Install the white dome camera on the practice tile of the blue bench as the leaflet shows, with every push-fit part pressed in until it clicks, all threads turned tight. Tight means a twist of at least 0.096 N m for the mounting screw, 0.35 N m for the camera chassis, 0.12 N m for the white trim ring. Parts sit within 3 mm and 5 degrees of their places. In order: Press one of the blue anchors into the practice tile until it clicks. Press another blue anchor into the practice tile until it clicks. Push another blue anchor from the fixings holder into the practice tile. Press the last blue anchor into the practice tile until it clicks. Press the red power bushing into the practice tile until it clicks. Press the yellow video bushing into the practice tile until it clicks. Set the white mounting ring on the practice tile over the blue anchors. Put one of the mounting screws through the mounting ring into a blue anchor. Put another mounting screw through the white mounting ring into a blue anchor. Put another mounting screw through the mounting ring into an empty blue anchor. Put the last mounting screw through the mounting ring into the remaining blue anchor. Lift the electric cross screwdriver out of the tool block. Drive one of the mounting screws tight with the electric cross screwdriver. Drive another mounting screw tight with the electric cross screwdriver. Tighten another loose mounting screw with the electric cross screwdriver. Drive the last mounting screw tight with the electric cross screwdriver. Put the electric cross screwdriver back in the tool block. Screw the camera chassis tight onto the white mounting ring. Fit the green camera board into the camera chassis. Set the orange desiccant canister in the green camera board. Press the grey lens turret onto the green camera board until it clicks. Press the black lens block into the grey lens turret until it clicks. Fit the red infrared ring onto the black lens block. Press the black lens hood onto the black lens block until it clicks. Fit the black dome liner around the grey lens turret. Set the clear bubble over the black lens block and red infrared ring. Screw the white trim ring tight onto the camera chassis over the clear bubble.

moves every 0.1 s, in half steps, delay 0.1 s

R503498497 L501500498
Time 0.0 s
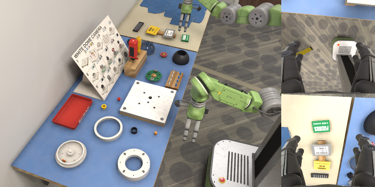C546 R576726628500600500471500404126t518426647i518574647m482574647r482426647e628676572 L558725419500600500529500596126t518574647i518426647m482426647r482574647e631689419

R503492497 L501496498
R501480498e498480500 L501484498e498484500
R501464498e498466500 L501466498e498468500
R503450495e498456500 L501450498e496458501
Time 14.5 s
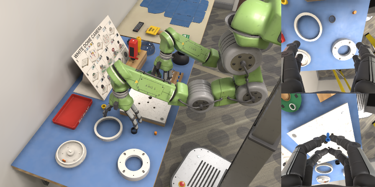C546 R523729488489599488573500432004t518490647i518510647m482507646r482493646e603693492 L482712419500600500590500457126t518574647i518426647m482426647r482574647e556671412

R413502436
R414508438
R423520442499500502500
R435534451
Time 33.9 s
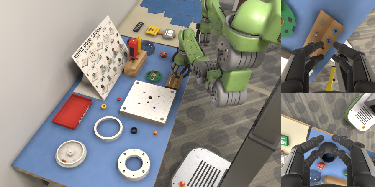C546 R596727576500600499507499400017t518483647i518517646m482516646r482484646e625691510 L560744523500600500598500520020t518518647i518482647m482482647r482518647e571673447

hold
R500498498
R497498497
hold
hold
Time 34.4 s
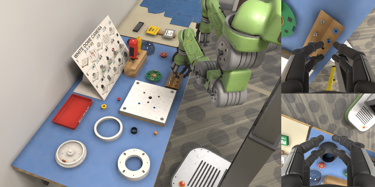C546 R596727576500600500507500400017t518483647i518517646m482516646r482484646e625691510 L560744523500600500598500520020t518518647i518482647m482482647r482518647e571673447

hold
L501516496
L503532495500498500500
R500498498 L503536495
L501528498
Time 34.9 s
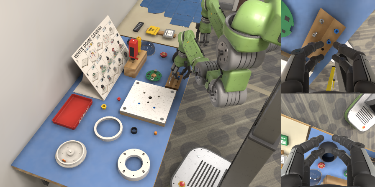C546 R596727576500600500507500400017t518483647i518517646m482516646r482484646e625691510 L560749523500600500598500521020t518518647i518482647m482482647r482518647e571675447

L501516498
hold
hold
hold
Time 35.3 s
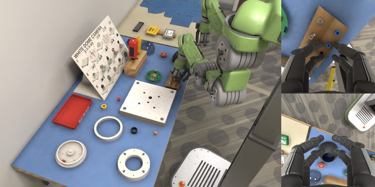C546 R596727576500600500507500400017t518483647i518517646m482516646r482484646e625691510 L561752523500600500598500521020t518518647i518482647m482482647r482518647e571675448

Lt500497500i500503500m500503500r500497500
Lt500495500i500505500m500505500r500495500
hold
Lt500495500i500505500m500505500r500495500
Lt500495500i500505500m500505500r500495500
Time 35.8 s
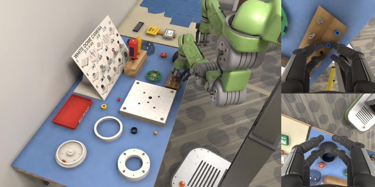C546 R596727576500600500507500400017t518483647i518517646m482516646r482484646e625691510 L561752523500600500598500521011t518514647i518486647m482486647r482514647e571675448

Lt500495500i500505500m500505500r500495500
Lt500500499i500501500m500505500r500495500
Lt500501500m500505500r500495500
Lt500499499i500502499m500501499r500499499
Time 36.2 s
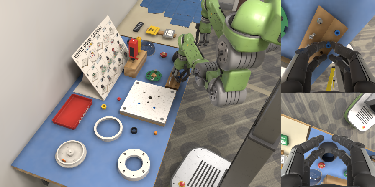C546 R596727576500600500507500400017t518483647i518517646m482516646r482484646e625691510 L561752523500600500598500521005t518510646i518489647m482492647r482508647e571675448

Lt500496499i500505498m500502498r500498498
L500496498t500496499
L500480498m500502499r500498499
L499460496
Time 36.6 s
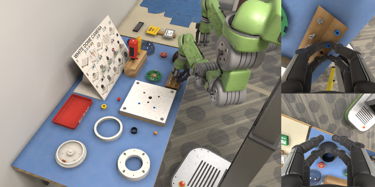C546 R596727576500600500507500400017t518483647i518517646m482516646r482484646e625691510 L560751523500600500598500521004t518510646i518490647m482493645r482507645e571675447

L495440489
L486430476
L469436454
L451450431
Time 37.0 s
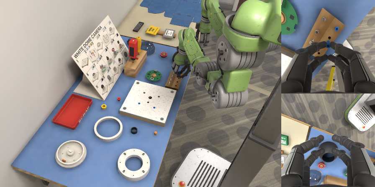C546 R596727577500600499507500400017t518483647i518517646m482516646r482484646e625691510 L559739520500600501598500521004t518510646i518490647m482493646r482507646e571671442

L440472418
L433486415
L426494421
L420494430e492508465
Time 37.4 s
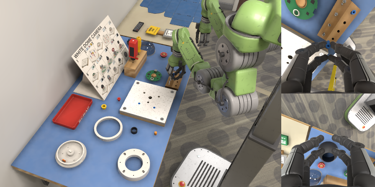C546 R596727576500600500507500400017t518483647i518517646m482516646r482484646e625691510 L546734504500600501598499521004t518510646i518490647m482493646r482507646e570671429

L412496440e485508481
L406496450e480506494
L400498460e473502506
Re500498500 L400502468e466506514
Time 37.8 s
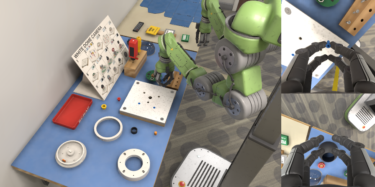C546 R596727576500600500507500400017t518483647i518517646m482516646r482484646e625692511 L527733493501600500598499521004t518510646i518490647m482493646r482507646e566672427

L412514475
L430524479
L456528486
L480526492
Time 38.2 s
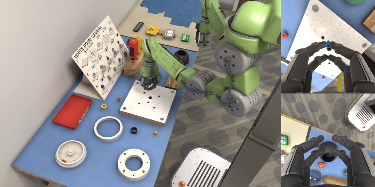C546 R596727576500600500507500400017t518483647i518517646m482516646r482484646e625691510 L510737488501600500598499521004t518510646i518490647m482493646r482507646e560674430

L495520497
L500514498
hold
L500502498
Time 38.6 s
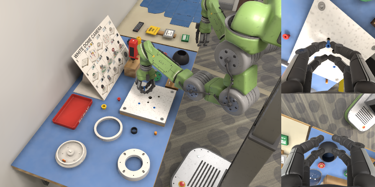C546 R596727576500600500507500400017t518483647i518517646m482516646r482484646e625691510 L509740488500600500598500521004t518510646i518490647m482493646r482507646e559676430

hold
hold
hold
hold
L503504497498500500500
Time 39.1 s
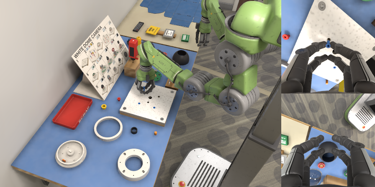C546 R596727576500600500507500400017t518483647i518517646m482516646r482484646e625691510 L509741488500600500598500521004t518510646i518490647m482493646r482507646e559676430

L504510499496500501500
L504514499495500503500
L502516500
L503518497498500500500
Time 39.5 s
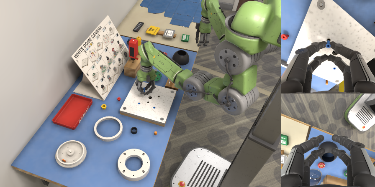C546 R596727576500600500507500400017t518483647i518517646m482516646r482484646e625691510 L509743488499600497598502521004t518510646i518490647m482493646r482507646e559676431

L501516498
L501514498
L500512498
hold
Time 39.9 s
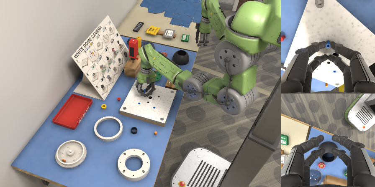C546 R596727576500600500507500400017t518483647i518517646m482516646r482484646e625691510 L509747488499600496598502521004t518510646i518490647m482493646r482507646e559677431

hold
hold
Lt500498500i500502500m500501500r500499500
Lt500501500i500501500m500501500r500499500
Li500499500m500499500r500501500
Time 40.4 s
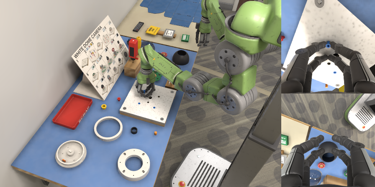C546 R596727576500600500507500400017t518483647i518517646m482516646r482484646e625691510 L509747488499600496598502521005t518510647i518489647m482493646r482507646e559677431

Lt500502500i500498500m500498500r500502500
Lt500502500m500497500r500503500
Lt500503500i500497500m500496500r500504500
Lt500504499i500496499m500494500r500507500
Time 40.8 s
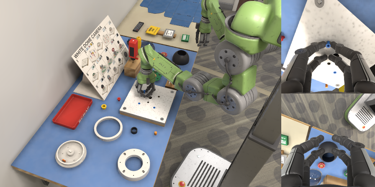C546 R596727576500600500507500400017t518483647i518517646m482516646r482484646e625691510 L509747488499600496598502521009t518512647i518487647m482491646r482509646e559677431

Lt500504500m500494501
Li500497500r500505501
hold
L504496499500500498500m500498500
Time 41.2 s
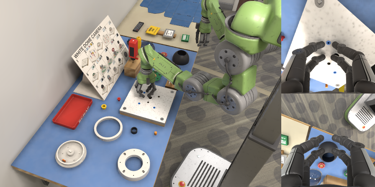C546 R596727576500600500507500400017t518483647i518517646m482516646r482484646e625691510 L509747488499600496598502521017t518516647i518484646m482485647r482515646e559677431

L506492499499500496500
L511490502498500490500
L515494503496500484500
L515500503496500482500
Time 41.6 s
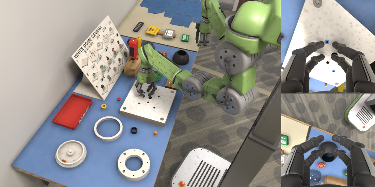C546 R596727576500600500507500400017t518483647i518517646m482516646r482484646e625691510 L511746489504600495598497521017t518517647i518483647m482484647r482516647e557676433

L513510501499500486500
L508514500
L504516499500500498500
L505520497
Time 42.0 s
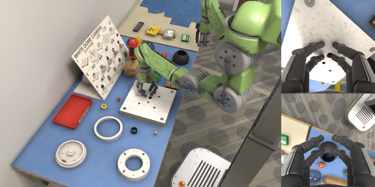C546 R596727576500600500507500400017t518483647i518517646m482516646r482484646e625691510 L512747489511599494597490521017t518517647i518484646m482483647r482516647e556675435

L506522499
L506522499
Li500497503
hold
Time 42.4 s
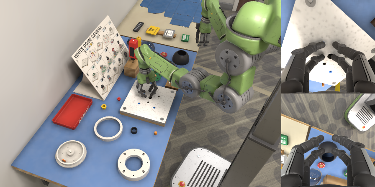C546 R596727576500600500507500400017t518483647i518517646m482516646r482484646e625691510 L512748489510599495597491521015t518517647i518486644m482484646r482516647e555675435

Lt500499500i500496504
L508520498i500495504m500499501
L508504500t500501500i500493505m500497501r500502500
L511476504500500498500i500492505
L522458515500500502500i500492504
L541452534i500497501
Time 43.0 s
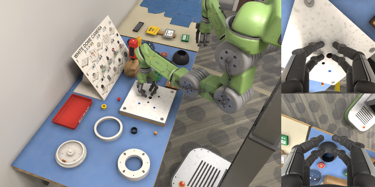C546 R595728577500600500507500400017t518483647i518517646m482516646r482484646e625691511 L514743491510599495597491522023t518518647i518479649m482482647r482518647e557674434

L566462546500502502500i500502498m500500499
L581474557503500503500i500504498
L587486564503500505500i500503498
Re499498502 L588492568503500505500e523500528
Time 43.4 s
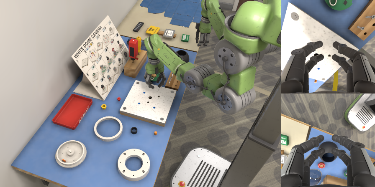C546 R596727576500600500507500400017t518483647i518517646m482516646r482484646e625691510 L527738501507600496598494521021t518518647i518481648m482482646r482518647e562671437

L586494570503500503500e522498532
Re500498500 L586494568503500503500m500500501e521496536
L588496568505500505500
L590498567505500505500
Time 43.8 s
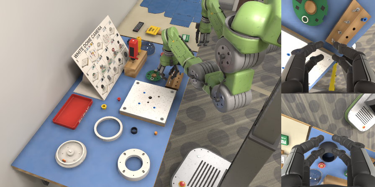C546 R596727577500600500507500400017t518483647i518517646m482516646r482484646e625691510 L545737516503600497598497521020t518518647i518482647m482482646r482518647e567670445

L582506561505500505500
L572516555
L553528541502500501500
L530536522
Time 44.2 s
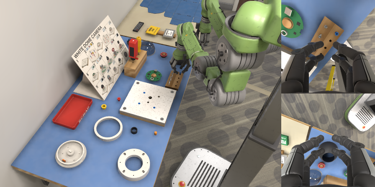C546 R596727576500600500507500400017t518483647i518517646m482516646r482484646e625691510 L561739529500600499598500521020t518518647i518482647m482482647r482518647e571669454

L512532507
L502518500
hold
hold
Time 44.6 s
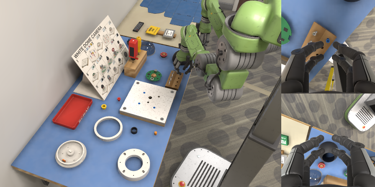C546 R596727576500600500507500400017t518483647i518517646m482516646r482484646e625691510 L564745531500600500598500521020t518518647i518482647m482482647r482518647e572670455

hold
hold
L501514496
L501530496
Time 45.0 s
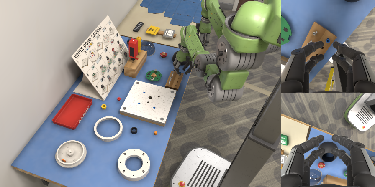C546 R596727576500600500507500400017t518483647i518517646m482516646r482484646e625691510 L564745531500600500598500521020t518518647i518482647m482482647r482518647e572671455

L499536496
L500530498
L501518498
hold
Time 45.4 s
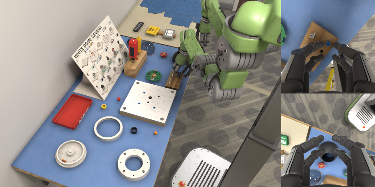C546 R596727576500600500507500400017t518483647i518517646m482516646r482484646e625691510 L564752531500600500598500521020t518518647i518482647m482482647r482518647e572673456

hold
hold
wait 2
L497498497
hold
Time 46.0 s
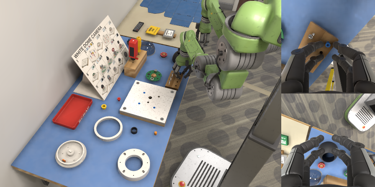C546 R596727576500600500507500400017t518483647i518517646m482516646r482484646e625691510 L564752531500600500598500521020t518518647i518482647m482482647r482518647e572673456

hold
L501498498
hold
Lt500497500i500503500m500504500r500497500
Lt500495500i500506500m500506500r500495500
Lt500495500r500495500
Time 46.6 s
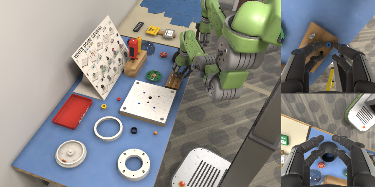C546 R596727576500600500507500400017t518483647i518517646m482516646r482484646e625691510 L563752531500600500598500521018t518517647i518483647m482483647r482517647e572673456

Lt500495500i500506500m500506500r500494500
Lt500495500i500506500m500506500r500494500
Lt500495500i500506500m500506500r500494500
Lt500499500i500501500m500506500r500494500
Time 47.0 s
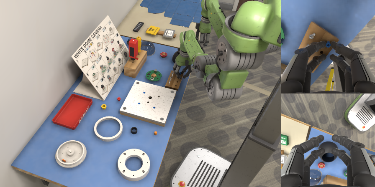C546 R596727576500600500507500400017t518483647i518517646m482516646r482484646e625691510 L563752531500600500598500521006t518511647i518489647m482490647r482510647e572673456

Lt500498499i500503498m500502499r500498499
L501496498t500497498i500506497m500503498r500497498
L500480498
L499460496t500496499m500503499r500497499
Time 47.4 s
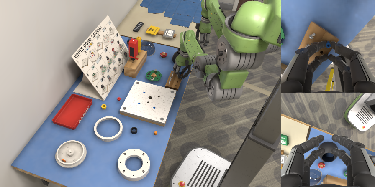C546 R596727576500600500507500400017t518483647i518517646m482516646r482484646e625691510 L564751531500600500598500521005t518510647i518490647m482493646r482507646e572672455

L497442486m500503499
L496432474
L488436447
L480450423e498500431
